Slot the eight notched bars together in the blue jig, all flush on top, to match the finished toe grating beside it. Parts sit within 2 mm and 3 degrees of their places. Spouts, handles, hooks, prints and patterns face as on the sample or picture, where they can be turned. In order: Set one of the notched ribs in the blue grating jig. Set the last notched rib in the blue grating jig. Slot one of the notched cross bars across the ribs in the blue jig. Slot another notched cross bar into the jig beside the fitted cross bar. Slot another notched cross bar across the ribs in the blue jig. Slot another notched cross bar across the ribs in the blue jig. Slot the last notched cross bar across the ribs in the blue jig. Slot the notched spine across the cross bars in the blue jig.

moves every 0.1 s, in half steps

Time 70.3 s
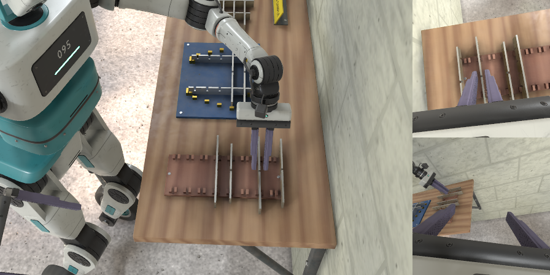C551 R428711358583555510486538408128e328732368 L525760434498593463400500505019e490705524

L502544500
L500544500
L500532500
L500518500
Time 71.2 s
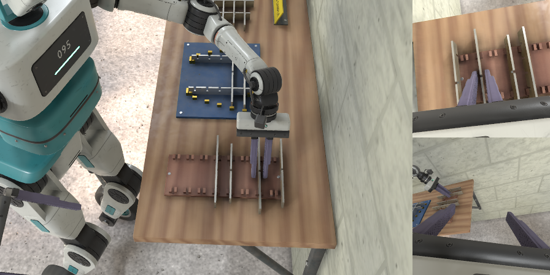C551 R428711358583555510486538408128e328732368 L526769434498593463400500505019e488709524

hold
hold
hold
L500496500
L500482500
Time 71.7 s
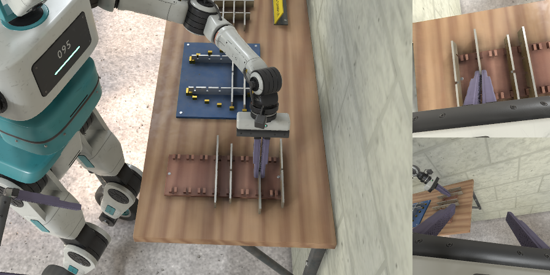C551 R428711358583555510486538408128e328732368 L526769435497593463400499505005e488709524

L500462502
L497440512
L491430529
L484442558
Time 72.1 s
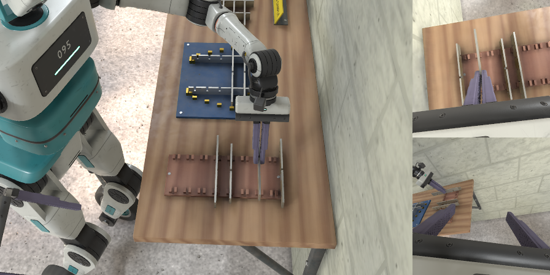C551 R428711358583555510486538408128e328732368 L524756439498593463400500505005e490704528

L477464585498500500500
L475482599
L473492602500500502500
L473498602
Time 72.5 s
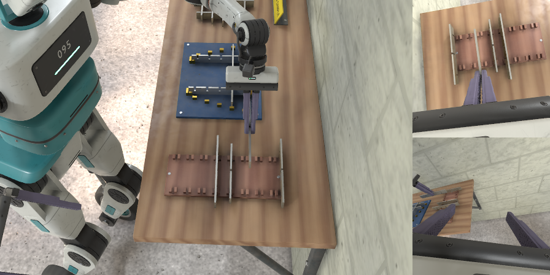C551 R428711358583555510486538408128e328732368 L519752461499592462400500505005e487703549

L471502602
L473502602
L473502602
L473502602
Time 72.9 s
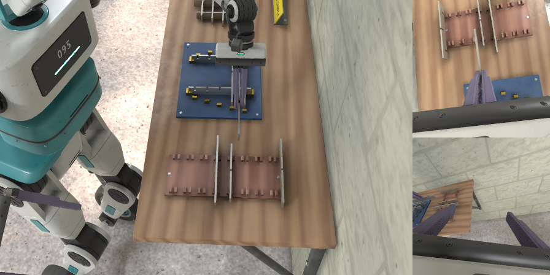C551 R428711358583555510486538408128e328732368 L514753481498592462400500505005e477701570

L473502602
L475502601
L475502601
L473504602
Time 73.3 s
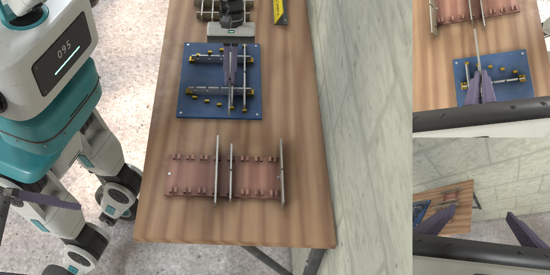C551 R428711358583555510486538408128e328732368 L507753506498592462400500505005e462694587

L473508600
L476514589
L480518575
L488522552
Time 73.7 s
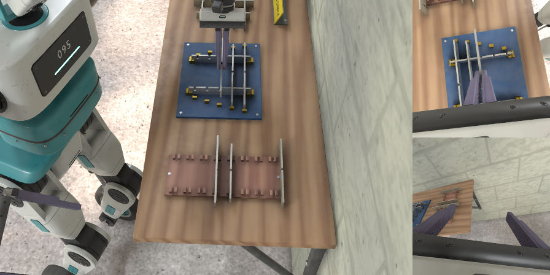C551 R428711358583555510486538408128e328732368 L502757525498592462400500505005e447683597

L493524529
L497514512
hold
hold
L500498500
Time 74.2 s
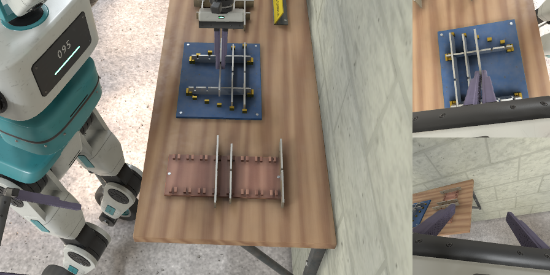C551 R428711358583555510486538408128e328732368 L502760527498593462400500505005e445682598

L500500500
L500504500
L500510500
L500514500
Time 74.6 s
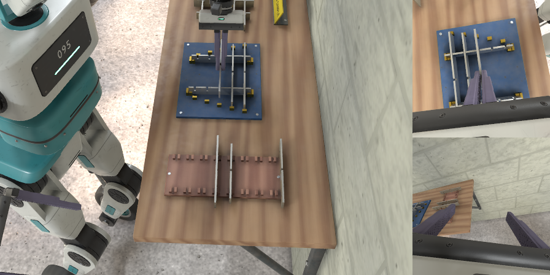C551 R428711358583555510486538408128e328732368 L502761527498593462400500505005e446682598

L500518500
L500520500
L498522500
L500522500
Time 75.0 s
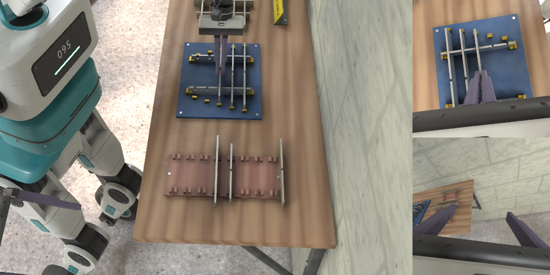C551 R428711358583555510486538408128e328732368 L502767527498593462400500505005e447683597

L500522500
L500512500
hold
hold
L498502500502500500514
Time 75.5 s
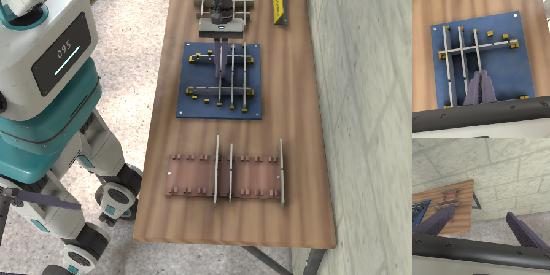C551 R428711358583555510486538408128e328732368 L502769527498593462400500505005e447684597

hold
L500502500500500500500
hold
L500502500
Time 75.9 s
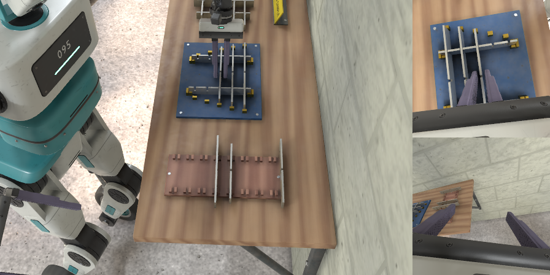C551 R428711358583555510486538408128e328732368 L502769527498593462400500505019e447684597

hold
L500488500
L500466500
L505448489
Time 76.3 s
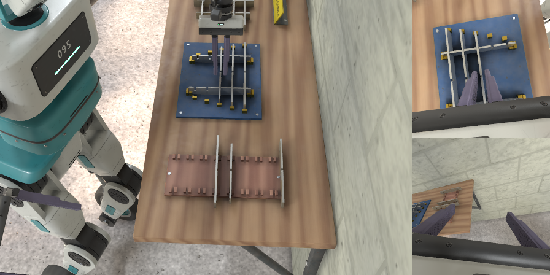C551 R428711358583555510486538408128e328732368 L502766527498593462400500505019e447683597

L514440466
L526448441
L534466422
L538484409e575546452
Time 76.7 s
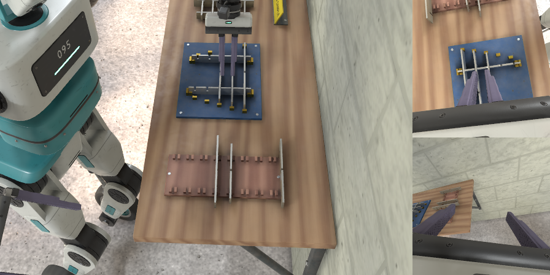C551 R428711358583555510486538408128e328732368 L508755512498593462400500505019e455689593

L542494405e576544441
L542496405
L540502407
L540502407
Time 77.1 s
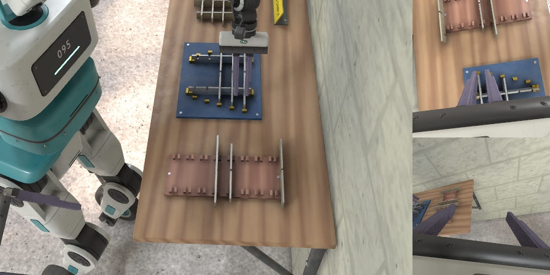C551 R428711358583555510486538408128e328732368 L516754494498593463400500505019e471698578

L540502405
L542500405498502498500
L540502405
L540502407
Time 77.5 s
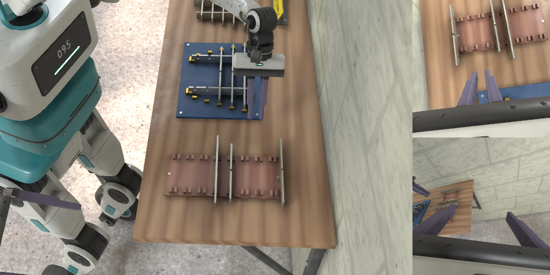C551 R428711358583555510486538408128e328732368 L525755473497593462400499506019e483703558

L540502407
L542502407
L542504405
L540508409
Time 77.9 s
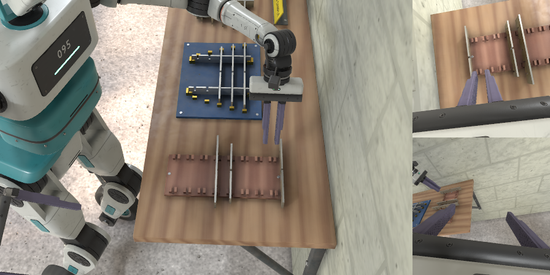C551 R428711358583555510486538408128e328732368 L535755449497593462400499507019e490703535

L537512417
L531516436
L522520457
L514518476
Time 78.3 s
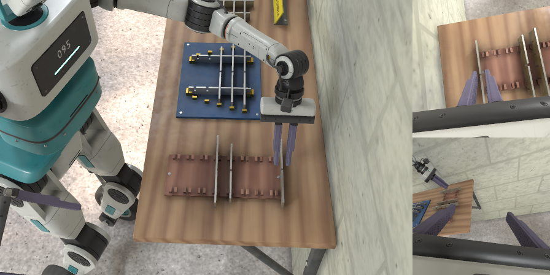C551 R428711358583555510486538408128e328732368 L540759436497593462400500507019e490701516

L505510491
hold
hold
hold
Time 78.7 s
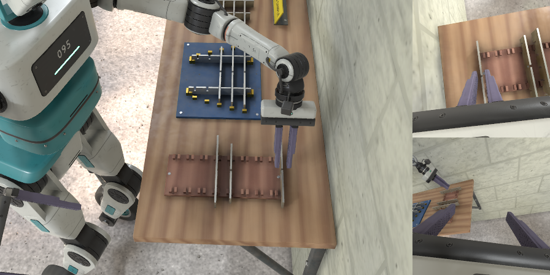C551 R428711358583555510486538408128e328732368 L540760436498592462400500506019e490701515

hold
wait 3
L502526500
L502548500
L500546500
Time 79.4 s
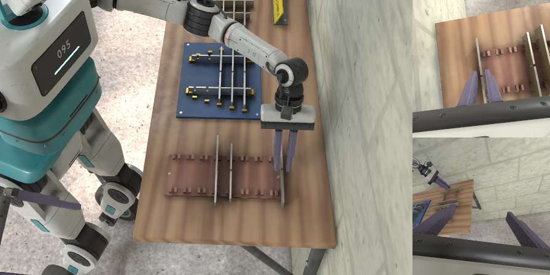C551 R428711358583555510486538408128e328732368 L540765435498592462400500506019e489703514

L502532500
L500516500
L500504500
hold
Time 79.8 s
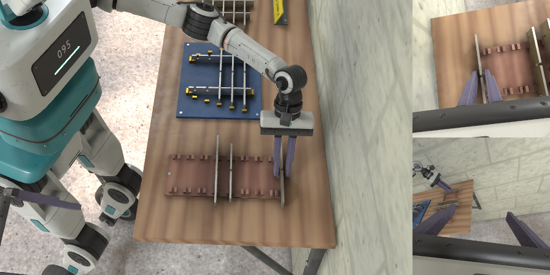C551 R428711358583555510486538408128e328732368 L541769435498592462400500506019e488705514

L500500500500500500481
hold
hold
hold
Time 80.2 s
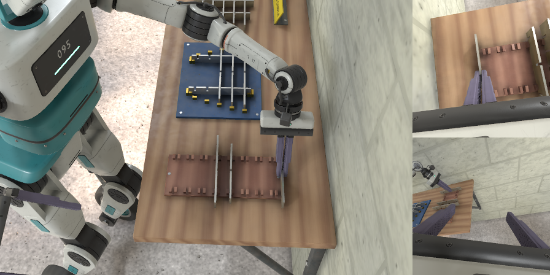C551 R428711358583555510486538408128e328732368 L541769436498592462400500506004e488705514

L500496500
L500482500
L500462502
L495442511
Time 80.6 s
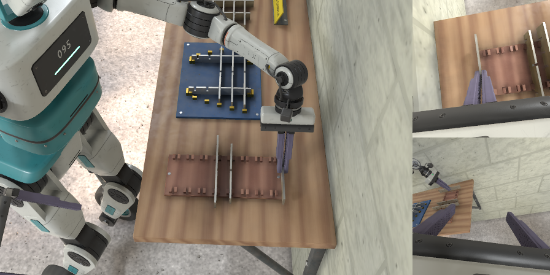C551 R428711358583555510486538408128e328732368 L541766436498592462400500506005e489704515

L486432524
L473442551
L462460575
L453480588
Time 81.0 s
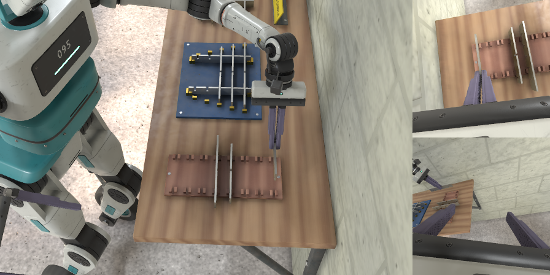C551 R428711358583555510486538408128e328732368 L534753449499592462400501506005e490701531

L451492590
L451498590
L451500590
L452500592
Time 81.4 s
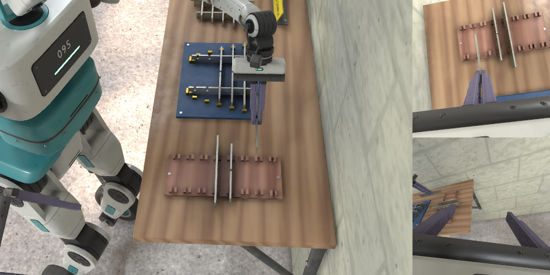C551 R428711358583555510486538408128e328732368 L523753469499592462400501506005e485703554

L452502592
L451502590500500502500
L451502590
L451500590
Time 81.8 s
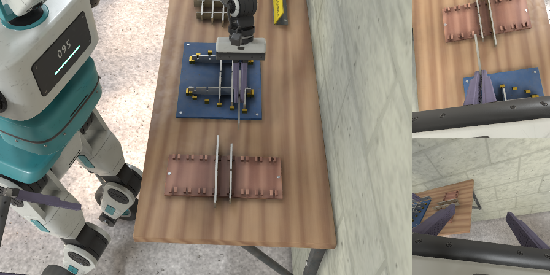C551 R428711358583555510486538408128e328732368 L513753489498592462400501506005e474700574

L451500590500500502500
L453502590
L453502590
L453504590
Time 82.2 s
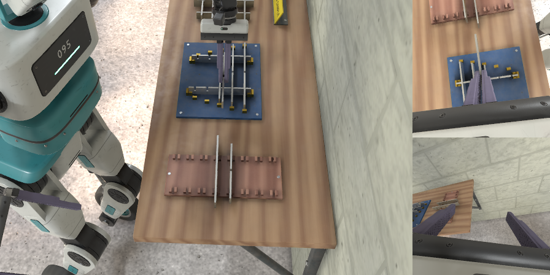C551 R428711358583555510486538408128e328732368 L502754509498592461400500506005e458691591

L453508588
L456514579
L465520566
L477524547
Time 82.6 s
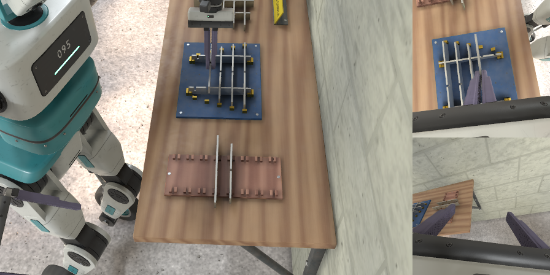C551 R428711358583555510486538408128e328732368 L494757524498592461400500506005e442678599

L487522528
L495514511
L498504502
hold
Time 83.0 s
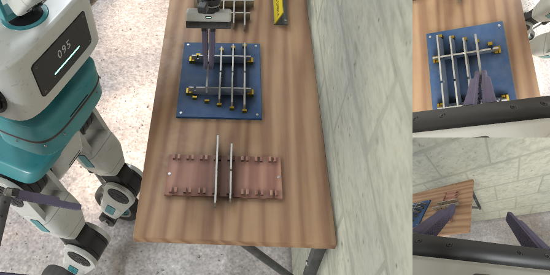C551 R428711358583555510486538408128e328732368 L493760527498592462400500506005e439676600

L500498500500498500500
hold
hold
L500504500
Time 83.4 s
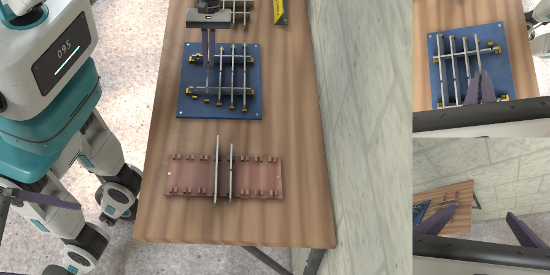C551 R428711358583555510486538408128e328732368 L493760527498592462400500505005e439676600

L500510500
L500516500
L500518500
L500520500
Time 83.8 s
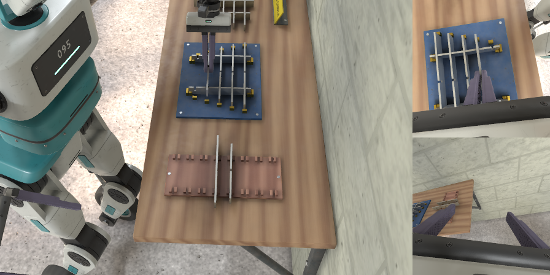C551 R428711358583555510486538408128e328732368 L493764527498592462400500505005e440677600

L500522500
L500522500
L500522500
L500512500
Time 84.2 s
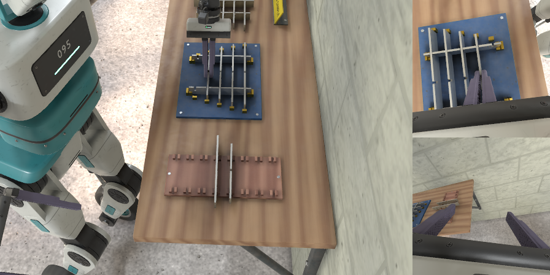C551 R428711358583555510486538408128e328732368 L493769527498592461400500505005e442678599

hold
L498502502
hold
L500498500
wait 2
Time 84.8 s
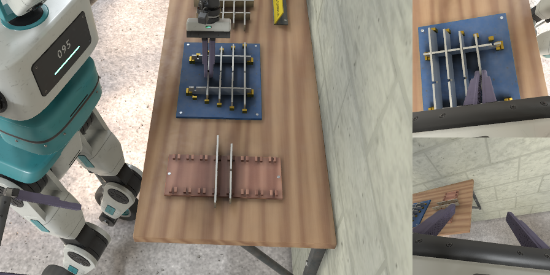C551 R428711358583555510486538408128e328732368 L493769527498592462400500505005e442678599

hold
L500500500500500500515
hold
L500500500
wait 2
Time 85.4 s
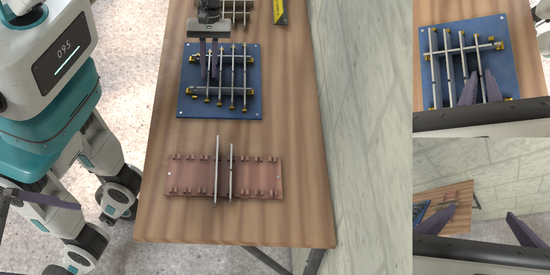C551 R428711358583555510486538408128e328732368 L493769527498592461400500505020e442678599

L500482500
L500460498
L502444480
L507440453
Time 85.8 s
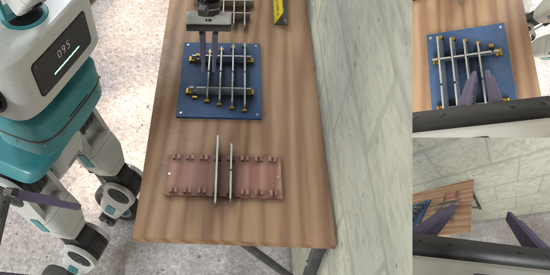C551 R428711358583555510486538408128e328732368 L493761526498592461400500505020e441677599

L512454426502502500500
L516474404
L519490393
L519496393
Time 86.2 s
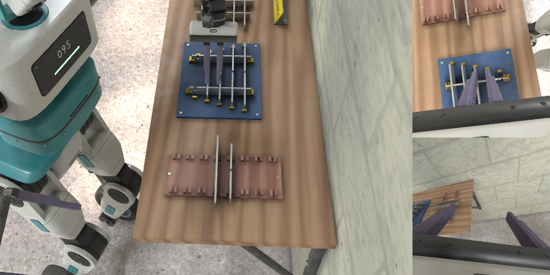C551 R428711358583555510486538408128e328732368 L496754506498593463400500506020e455689593

L517498394
L518500391e578556421
L518502391e573544414
L516502392502500498500
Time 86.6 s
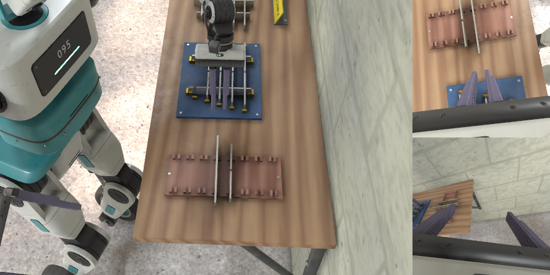C551 R428711358583555510486538408128e328732368 L500754482497593463400499506020e472702575

L517502394
L517502394
L517504394
L517506394
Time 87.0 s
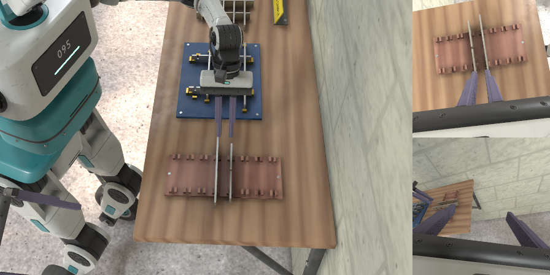C551 R428711358583555510486538408128e328732368 L504755455498593464400500506020e484708553

L517508400500498500500
L516510410
L511518432500500498500
L507522455
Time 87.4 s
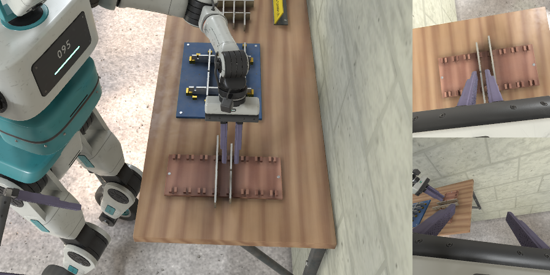C551 R428711358583555510486538408128e328732368 L507758437498594465400500505020e488709533

L504516477
hold
hold
hold
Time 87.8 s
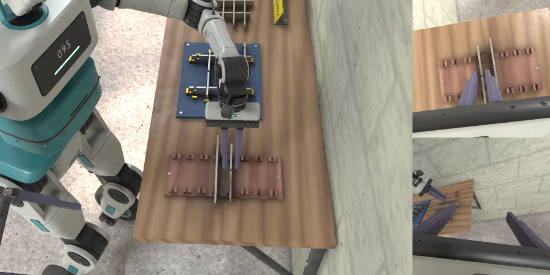C551 R428711358583555510486538408128e328732368 L507760435498593464400500505020e488710530

hold
L502524500
L502548500
L500546500
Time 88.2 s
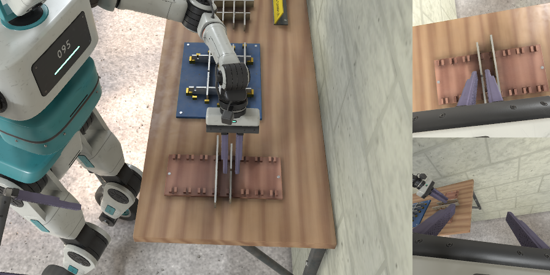C551 R428711358583555510486538408128e328732368 L507766435498593464400500505020e487712531

L500532500
L500516502
hold
L500500500
L500500500500500500480
hold
